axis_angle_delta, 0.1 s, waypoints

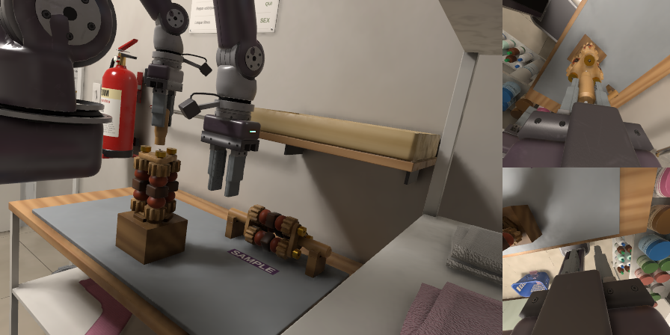R 332 -232 252, 0 0 -100, 0 -100 0, 31. L 383 30 334, -1 0 -100, 87 50 -1, 29. Base. Camera -109 -621 405, 78 59 -19, 62 -77 14

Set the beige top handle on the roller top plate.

right position: 0.1 0.0 0.0
left position: 0.0 -0.1 -1.7; rotation: -0.64 -0.77 0.03 0.2; gripper: 2.5
base: 0.0 0.0 0.0
